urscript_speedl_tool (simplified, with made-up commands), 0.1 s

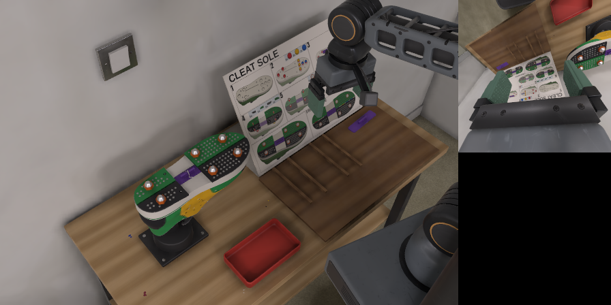R 208 707 727, 0 100 0, -91 0 -42, 94. Camera 1118, -1 77 64, 100 1 0

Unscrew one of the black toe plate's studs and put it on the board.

speedl(in_tool([0.020, 0.038, -0.001, 0.00, 0.00, -0.11]), a=5)
rq_move(0)
